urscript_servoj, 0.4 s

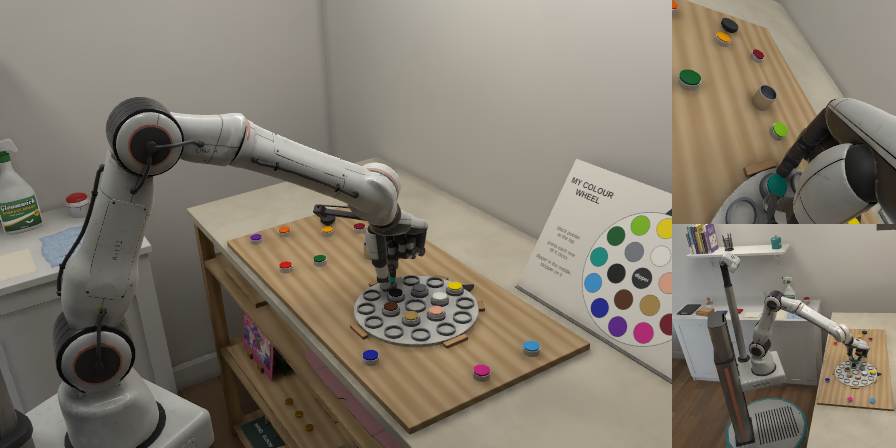R joints 30 18 104 32 46 -88, 629 -204 47, 1 0 -100, 96 28 1, 11, tips 22 44 176, 22 89 177, 10 64 89, -15 61 80, -31 59 72. Torso joints 401. Base. Camera -442 -905 805, 71 55 -44, 58 -81 -7
servoj([0.5296, 0.3071, 1.8089, 0.5510, 0.8019, -1.5439])
rq_move(234)
set_thumb([0.022, 0.044, 0.176])
set_index([0.022, 0.089, 0.177])
set_middle([0.010, 0.064, 0.089])
set_ring([-0.015, 0.061, 0.080])
set_little([-0.031, 0.059, 0.072])
set_torso([0.401])
set_base([0.000, 0.000, 0.0000])

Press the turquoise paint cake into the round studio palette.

servoj([0.5297, 0.3224, 1.8255, 0.5790, 0.7781, -1.5684])
rq_move(255)
set_thumb([0.023, 0.064, 0.170])
set_index([0.025, 0.069, 0.170])
set_middle([0.010, 0.065, 0.090])
set_ring([-0.015, 0.061, 0.079])
set_little([-0.030, 0.059, 0.073])
set_torso([0.400])
